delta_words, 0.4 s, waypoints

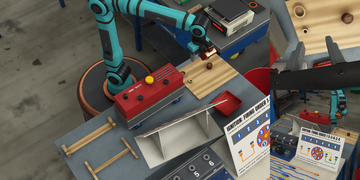R 234 1378 1189, -1 100 -1, 81 1 58, 42. Camera 1553, -6 81 58, 100 7 0

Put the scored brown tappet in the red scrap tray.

R right 93 down 96 away 58 tipaway 0
